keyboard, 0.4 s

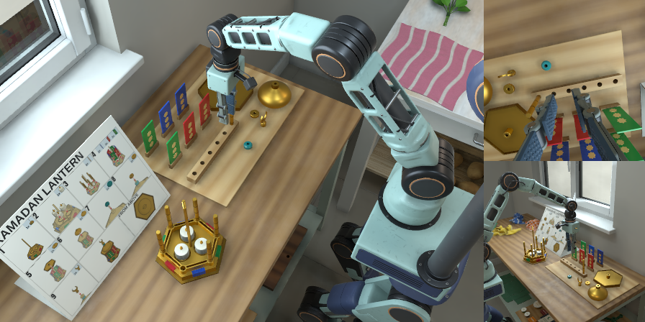R -32 1060 932, 0 100 0, -44 0 -90, 29. Base. Camera 1242, 1 81 59, 100 -1 0

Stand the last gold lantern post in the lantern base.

> d8 f12 w73 q4
